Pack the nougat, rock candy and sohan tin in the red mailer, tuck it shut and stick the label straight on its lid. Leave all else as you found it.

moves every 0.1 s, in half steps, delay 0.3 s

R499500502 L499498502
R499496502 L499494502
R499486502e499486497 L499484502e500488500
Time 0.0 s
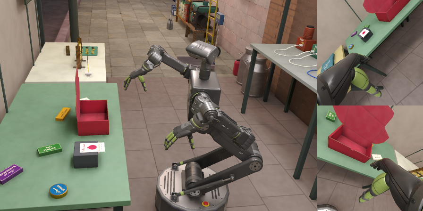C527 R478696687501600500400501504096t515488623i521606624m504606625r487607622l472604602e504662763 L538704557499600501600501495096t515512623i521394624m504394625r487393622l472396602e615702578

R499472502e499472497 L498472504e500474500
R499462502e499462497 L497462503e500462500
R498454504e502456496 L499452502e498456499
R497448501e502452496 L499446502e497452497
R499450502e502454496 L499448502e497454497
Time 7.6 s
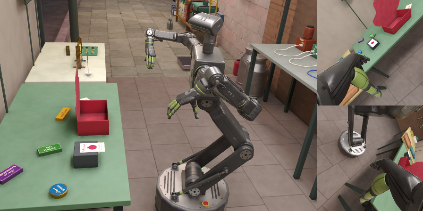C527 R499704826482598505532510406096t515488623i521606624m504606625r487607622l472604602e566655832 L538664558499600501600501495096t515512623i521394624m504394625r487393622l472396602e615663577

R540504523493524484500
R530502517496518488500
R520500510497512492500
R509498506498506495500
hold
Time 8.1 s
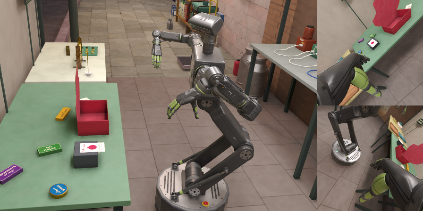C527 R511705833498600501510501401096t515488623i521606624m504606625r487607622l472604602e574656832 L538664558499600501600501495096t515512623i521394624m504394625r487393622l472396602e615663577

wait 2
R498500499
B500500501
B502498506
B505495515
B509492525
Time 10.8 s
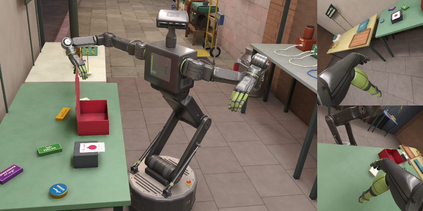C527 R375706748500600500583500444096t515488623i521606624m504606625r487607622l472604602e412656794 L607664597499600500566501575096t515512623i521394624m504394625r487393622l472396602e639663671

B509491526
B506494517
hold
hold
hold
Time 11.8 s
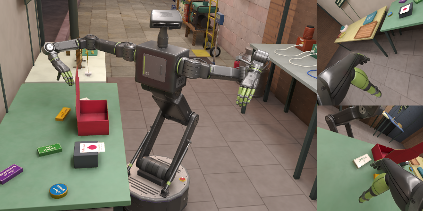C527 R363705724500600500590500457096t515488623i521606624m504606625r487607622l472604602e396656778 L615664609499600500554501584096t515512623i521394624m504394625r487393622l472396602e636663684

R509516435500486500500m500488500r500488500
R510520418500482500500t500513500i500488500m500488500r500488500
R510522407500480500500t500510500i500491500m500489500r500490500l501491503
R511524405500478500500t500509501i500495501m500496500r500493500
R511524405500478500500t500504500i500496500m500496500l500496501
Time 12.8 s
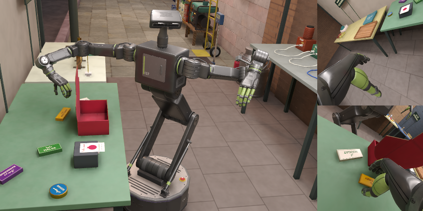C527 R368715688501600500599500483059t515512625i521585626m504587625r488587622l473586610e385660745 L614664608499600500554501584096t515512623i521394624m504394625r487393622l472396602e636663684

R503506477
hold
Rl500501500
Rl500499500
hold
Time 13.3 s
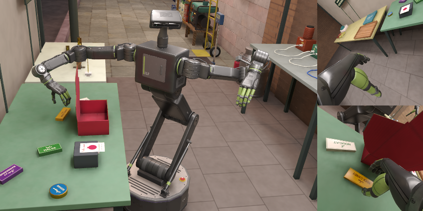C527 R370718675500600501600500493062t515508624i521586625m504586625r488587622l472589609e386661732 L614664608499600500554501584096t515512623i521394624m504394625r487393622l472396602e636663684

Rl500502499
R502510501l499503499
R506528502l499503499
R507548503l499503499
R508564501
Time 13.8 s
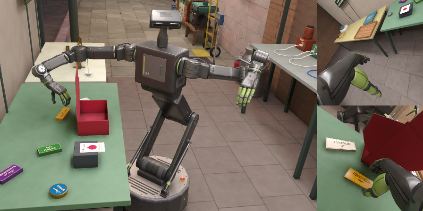C527 R370719675500600500600500493063t515508624i521586625m504586625r488587622l473586610e386661732 L614664608499600500554501584096t515512623i521394624m504394625r487393622l472396602e636663684

R506566500497500501500t500512500i500488500m500488500r500488500l500493499
R502554501
R500534500500500500500t500511500i500488500m500488500r500488500
R500514500t500510500i500489500m500489500r500488500l500493499
Rt500501500i500499500m500500499r500494500l500493500
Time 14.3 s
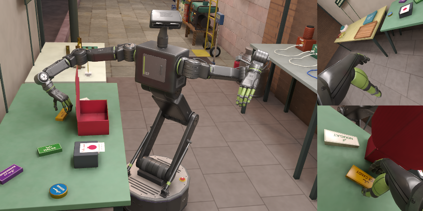C527 R372733675500600500600500493053t515513625i521580626m504580625r488581622l473582611e386667732 L614664608499600500554501584096t515512623i521394624m504394625r487393622l472396602e636663684

R499500502t500506499i500498499m500500499r500499500
Rt500513498i500497499m500501499r500498499
Rt501514497m500498499r500498499
Rt500515497i500493499m500495499r500498499l500498500
Ri500492498l500497500
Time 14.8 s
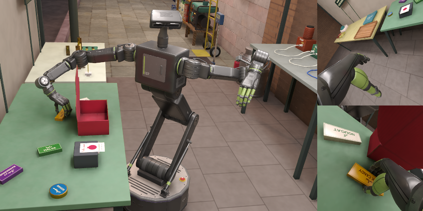C527 R372736675500600500600500493042t515517625i521573625m504574625r487572622l473572609e387668731 L614664608499600500554501584096t515512623i521394624m504394625r487393622l472396602e636663684

Rt500513498
Ri500492499
hold
R500488500
R500470500
R498448510500504500500e495472524
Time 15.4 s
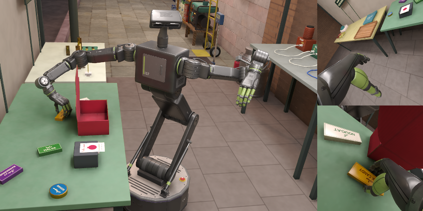C527 R372737675500600500600500493040t516518624i521573625m504573625r487573622l473569609e387668731 L614664608499600500554501584096t515512623i521394624m504394625r487393622l472396602e636663684

R499432530500512500500e495464554
R498434553500522500500e496468578
R497452572498530499500e502476596
R498468584499534497500
R498472585501534498500
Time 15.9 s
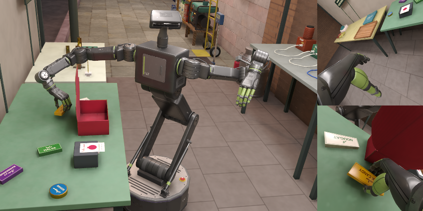C527 R371725679499600500599501487040t516518624i521573626m504573625r487573622l473569609e385661742 L614664608499600500554501584096t515512623i521394624m504394625r487393622l472396602e636663684

R496474583500534500500
R497474581500534500500
R496474583501534498500
R496474583501534498500
R497478572500530500500
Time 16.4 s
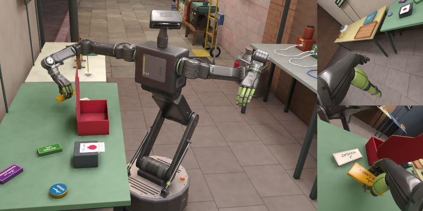C527 R371716702499600500590500456040t516518624i521573626m504573625r487573622l473569609e392657770 L614664608499600500554501584096t515512623i521394624m504394625r487393622l472396602e636663684

R499482556500524500500t499514497r501499500
R499488534500516500500
hold
R497498501
hold
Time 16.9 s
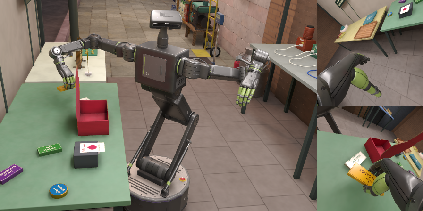C527 R370710721500600500575500433040t515518624i521573626m504573625r488573622l473569609e402655787 L614664609499600500554501584096t515512623i521394624m504394625r487393622l472396602e636663684

R499500497
hold
hold
hold
R500498496
hold
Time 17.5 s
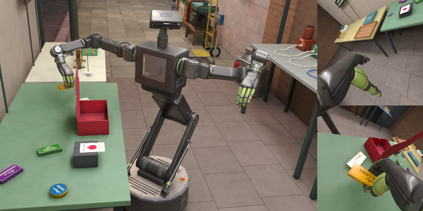C527 R370710722500600500574500433040t515518624i521573626m504573625r488573622l473569609e402655787 L614664609499600500554501584096t515512623i521394624m504394625r487393622l472396602e636663684

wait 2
B500501498
B500505490
Rt500513498 B500511480
B501516469
R504496495 B501521459
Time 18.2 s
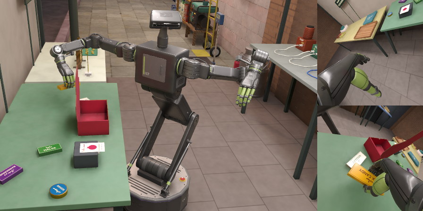C527 R370710723500600500574500432040t515518624i521573626m504573625r488573622l473569609e403655788 L614664608499600500555501584096t515512623i521394624m504394625r487393622l472396602e636663682

B501526450
B502530442
B503533436
B503536430
B503538426
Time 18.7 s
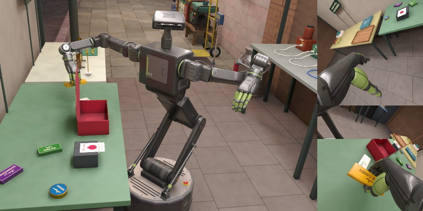C527 R381710738499600500563500422040t515518624i521573626m504573625r488573622l473569609e426655798 L605664588499600500567501575096t515512623i521394624m504394625r487393622l472396602e638663655

B503539423
B503540422
B503540421
Rt501514498 B504539423
B503538426
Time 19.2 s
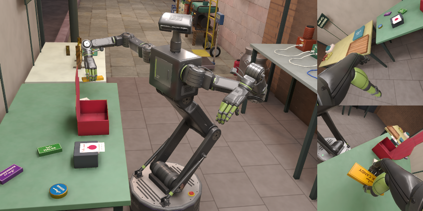C527 R411710762499600500536500407040t515518624i521573626m504573625r488573622l473569609e468655806 L579664552499600500586501551096t515512623i521394624m504394625r487393622l472396602e632663609

B503536431
B502532437
B502529444
B502525452
B501520460
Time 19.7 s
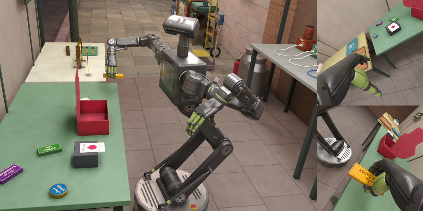C527 R442710776499600500509500400040t515518624i521573626m504573625r488573622l473569609e509655803 L546664527499600501597501525096t515512623i521394624m504394625r487393622l472396602e613663569

B500515470
B500510481
B500504492
hold
hold
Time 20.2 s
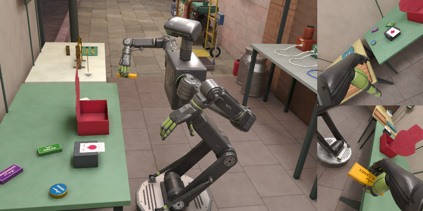C527 R459710779499600500495500400040t515518624i521573626m504573625r488573622l473569609e529655797 L528664518499600501599501512096t515512623i521394624m504394625r487393622l472396602e600663551

hold
hold
hold
R492498477500506500500 L480508496
R484498455500512500500 L456518497500498500500t500499500i500501500r500501500
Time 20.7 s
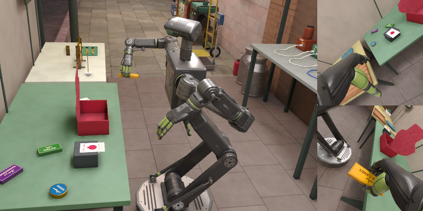C527 R459710780499600500495500400040t515518624i521573626m504573625r488573622l473569609e530655797 L527664519499600500599501512096t515512623i521394624m504394625r487393622l472396602e599663551

R477496430500520500500 L431530495500496500500m500501500
R470496410500528500500 L412540492500494500500t500498500l500501500
R468496398500530500500 L404544491500494500500t500500501
R468494394500532500500 L402544490498494499500m500501500r500501500l500501500
R468494394497532501500 L402544492498494499500t500501500e447490465
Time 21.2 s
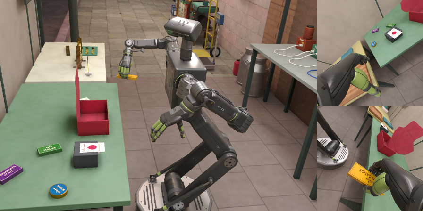C527 R456710768500600500484500401040t515518624i521573626m504573625r488573622l473569609e529655797 L517669518499600501599501514096t515511623i521396624m504394625r487394622l472396602e595662546

R467494396497532501500e465506496 L402544492499494502500t500500501i500501501m500501500r500501500l500500501e443492466
R465496395499534502500 L399542493499494502500m500501500e440486467
R467496396499534502500 L400546492500492500500t500498501m500501500r500501500e433488468
R467492396497534501500 L400542492497494501500m500501500e427490472
R467494396498534499500 L402544492497494501500t500498501i500502501r500501500l500501501
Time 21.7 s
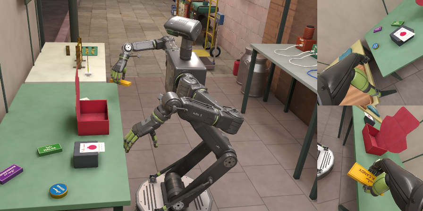C527 R446709736500600501452501412040t515518624i521573626m504573625r488573622l473569609e520656796 L487683516500600501598500520096t515511623i521396625m504395625r488395622l472397603e580658537

R467496396498534499500 L402544492499494502500t500499500i500501500m500501500
R469496397497534501500 L402542492499494502500r500501500
R469494397497534501500e397508445 L402542492499492502500m500501500
R469494397500534500500e391502429 L402542492497492501500r500501500
R468494398500534500500e393502418 L402542492497494501500t500495501i500497499m500502500r500501500
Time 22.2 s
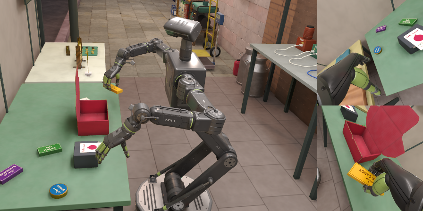C527 R438708710500600501430501429040t515518624i521573626m504573625r488573622l473569609e497659788 L463694514500600501597500525096t515509624i521399626m504397625r488396622l472398604e558656530

R470494399497534501500 L403542493500494500500t500499500i500497499r500501500l500501500e401506505
R471494397497534501500 L403540493499492502500t500496501l500501500
R471492397499532502500 L403538493497492501500t500501500i500498499m500501500r500501500
R474496401500532500500 L408540493497494501500t500498501i500496499m500501500
R474494405498530499500 L412534494497494501500t500494501i500498499m500503500
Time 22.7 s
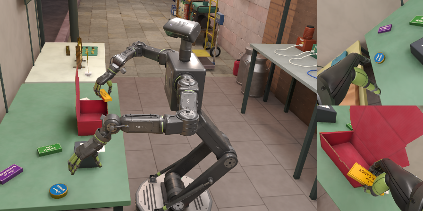C527 R429707681500600500411500454040t515518624i521573626m504573625r488573622l473569609e469660765 L435706512500600501595499531091t515506624i521402626m504398625r488398622l472401605e531657530

R479494424497522501500 L431528495t500488502i500501500m500504500
R486494449499514502500 L451518497497496501500t500502499i500497499m500501500
R496494477499508502500 L477504499t500507498i500498499m500498500
R502496494 L495496502
L504494502499500502500
